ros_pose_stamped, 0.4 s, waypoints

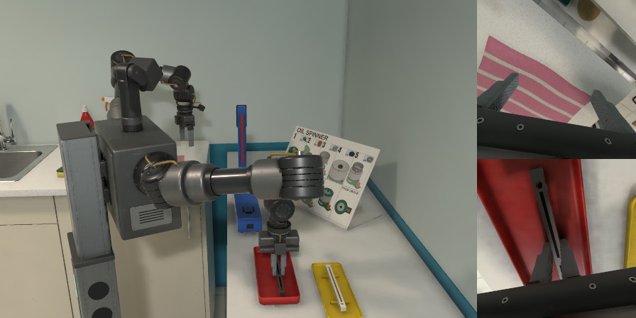R 364 -342 870, 0 0 -100, 92 -38 0, 13. L 375 509 1035, 0 0 -100, 0 -100 0, 110. Camera -207 -1361 1618, 38 86 -33, 91 -41 -2
right_pose: {position: {x: 0.3639, y: -0.3423, z: 0.8702}, orientation: {x: -0.831, y: -0.556, z: -0.002, w: 0.001}}
right_gripper: {position: 0.0129}
left_pose: {position: {x: 0.3753, y: 0.5094, z: 1.0352}, orientation: {x: 1.000, y: 0.000, z: 0.000, w: 0.000}}
left_gripper: {position: 0.1100}

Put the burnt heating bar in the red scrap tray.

right_pose: {position: {x: 0.3640, y: -0.3421, z: 0.8691}, orientation: {x: -0.831, y: -0.556, z: -0.002, w: 0.000}}
right_gripper: {position: 0.0299}
left_pose: {position: {x: 0.3753, y: 0.5097, z: 1.0350}, orientation: {x: 1.000, y: 0.001, z: 0.000, w: 0.000}}
